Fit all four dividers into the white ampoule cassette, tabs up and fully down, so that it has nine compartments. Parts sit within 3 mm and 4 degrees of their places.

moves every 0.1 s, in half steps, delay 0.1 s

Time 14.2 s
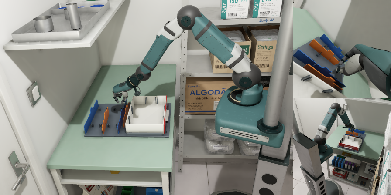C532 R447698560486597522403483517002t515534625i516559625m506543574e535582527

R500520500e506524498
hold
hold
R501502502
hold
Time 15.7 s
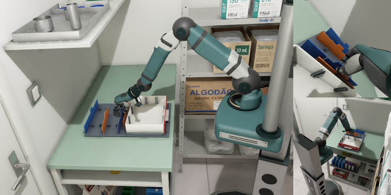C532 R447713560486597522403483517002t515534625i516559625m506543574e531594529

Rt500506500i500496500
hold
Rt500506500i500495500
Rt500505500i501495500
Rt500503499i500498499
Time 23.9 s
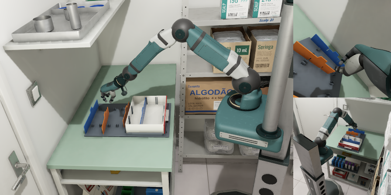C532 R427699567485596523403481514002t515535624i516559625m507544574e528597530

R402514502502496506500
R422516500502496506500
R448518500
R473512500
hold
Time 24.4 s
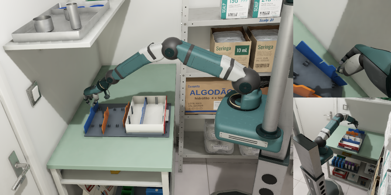C532 R405702568482596523403478511002t515535624i516559625m507544574e517616531

hold
hold
R497512499501500502500
R496526499
R496534501
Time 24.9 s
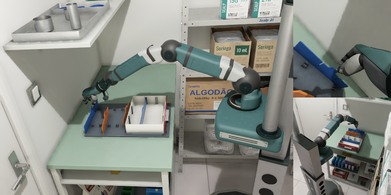C532 R404704568480595523403477511002t515535624i516559625m507544574e516620531

R498532501501500502500
R500528500
R502526499
R500516500
hold
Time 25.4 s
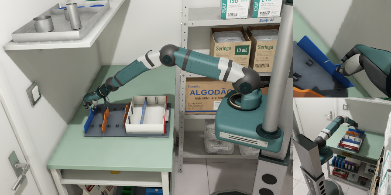C532 R403712568479595523403476511002t515535624i516559625m507544574e515624531

hold
Rt500504500i500495500
hold
Rt500504500i501495500
Rt500504500i501495499
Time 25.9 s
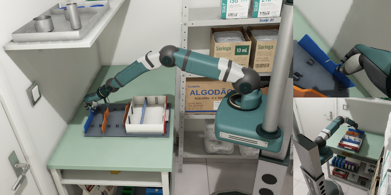C532 R403713568479595524404476511000t515538624i516555626m507544574e515624531

Rt500502500i501496500
Rt500504498i500495498
Rt501508496i501490496m500500497
Rt501513495i502487494
Ri502489496m500500497
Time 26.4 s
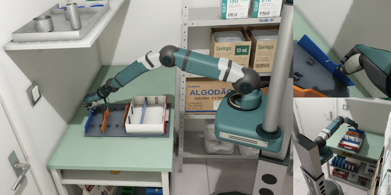C532 R403713568479595523403476511000t515539624i517552625m507544572e515624531

Rm500500497
R500498500m500500497
R500492500t502511496i502488495m500500497
R500484500
R500472500m500500497
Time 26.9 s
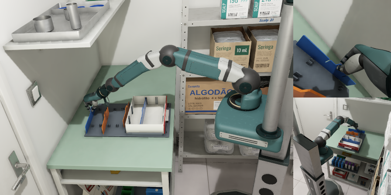C532 R403711568479595524404476511000t515540624i517552625m507544568e515623531

R500458500
R500436500i502489496m500500497
R500422500
R500426500
R500444500i502489495m500501498
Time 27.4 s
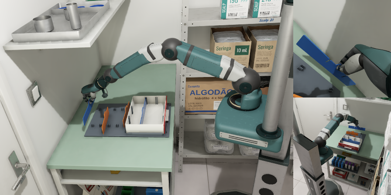C532 R403695568479595524404476511000t515540624i517552625m507544564e518614530

R500470500
hold
hold
hold
R504482492493504498500
R510464480484510495500
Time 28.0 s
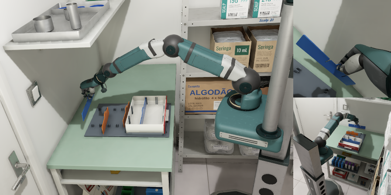C532 R403691568480595523403477512000t515540624i517552625m507545563e519611530

R525452459467522488500
R537454438450534480500
R544462427444544476500
R548470426445550473500
R552478425449554470500
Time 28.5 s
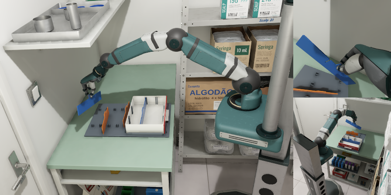C532 R412681552495599489410500543000t515540624i517552625m507545563e524602525

R556482425454558467500
R558486427457560465500
R559490429465562463500
R562492430471562461500
R564492431476564459500
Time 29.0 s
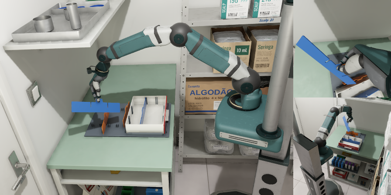C532 R427676532506587451450545574000t515540624i517552625m507545563e526596519

R567494434483564459500
R568498438489564457500
R569498440494562456500
R571500440502562455500
R572500441509560455500
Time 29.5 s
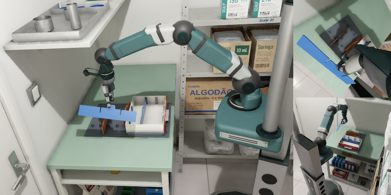C532 R445675514502579439516560578000t515540624i517552625m507545563e528592512

R573502445515558455500
R571504448521556455500
R571508448528554455500
R574512449534550456500
R573516453540546456500
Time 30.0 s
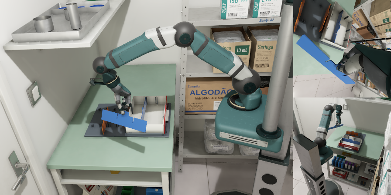C532 R464676500505588453573529562000t515540624i517552625m507545563e527593504

R572524456545542458500
R568534462547536464500
R550538473538526473500
R531538486524514484500
R513526496510506493500
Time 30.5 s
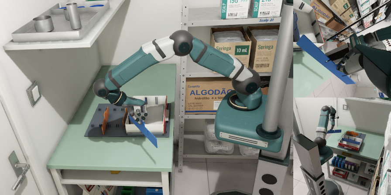C532 R480684491522596483592485537000t515540624i517552625m507545563e523599496

R504510501
R501502502499500498500
R501500502t503512496i502490496
hold
R501498504
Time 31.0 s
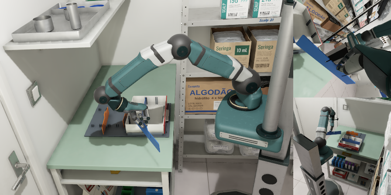C532 R481686491525596485592482536000t516540624i517552625m507545563e522600496

R499498523498506501500
R494498548498512501500
R492498580498518501500
R495496602496524501500
R500496613496526501500
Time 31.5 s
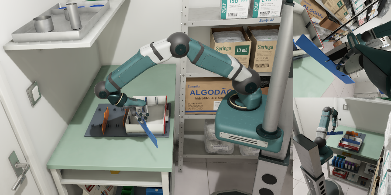C532 R480686504523596482595483527000t516540624i518553625m507545562e522600506

R507498613496526501500
R512500610496526501500
R516500608498526501500
R524502608498526501500
R530504606499526503500
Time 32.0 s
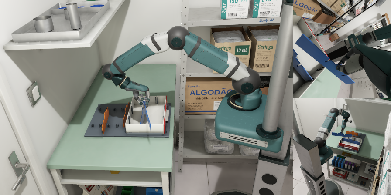C532 R483686534516595473599484503000t516540624i518553625m507545562e524600525

R535508602499524503500
R537512595499524503500
R530518574499518503500
R522520548498512501500
R511514520500506500500
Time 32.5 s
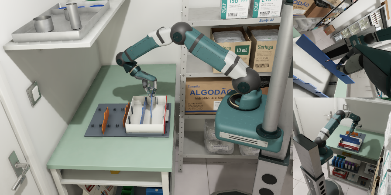C532 R492689559508594468598486484000t516540624i518553625m507545562e529602540

R501506504
hold
hold
hold
hold
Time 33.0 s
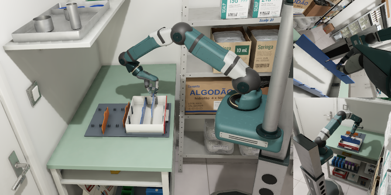C532 R493690561508595468597486482000t516540624i518553625m507545562e529603540

R498514494502500499500
R495526491504500499500
R496526493
R499518498
R501516502
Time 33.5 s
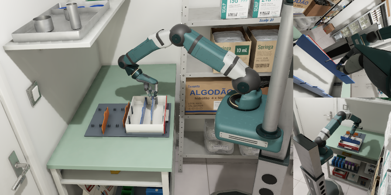C532 R492694559508595470597486482000t516540624i518553625m507545562e528605540

R501518504
R501522504
R501522502
R500522500
R500520500
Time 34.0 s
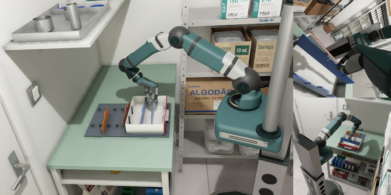C532 R492699560508595470597486481000t516540624i518553625m507545562e526607541

hold
hold
R500500500
hold
R500504500
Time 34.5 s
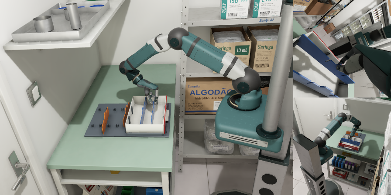C532 R492702560508595470597486482000t516540624i518553625m507545562e526609541

R501518497504502499500
R501536496506504500500
R499542496506504500500
R499536496t502509497i500492497
R501522497502502499500t501503499i500497499
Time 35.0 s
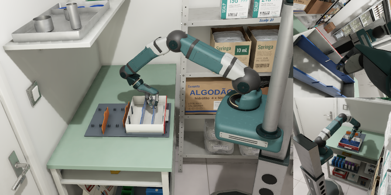C532 R492709559508596473597486479000t516540624i518553625m507545562e524611541

Rt500499500i500501500
Rt500497500i500503500
Rt500497500i500503500
hold
Ri500502500m500500502
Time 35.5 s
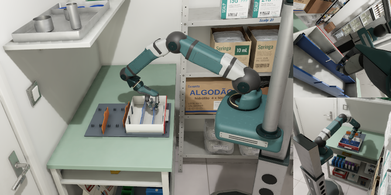C532 R492711559508596474597486478000t516537624i517556625m507545562e524613541

Rt500499500i499502500m500499505
Rt500499500i499502500m500497506
Rt500498500i499502500m500499506
hold
Rm499501504
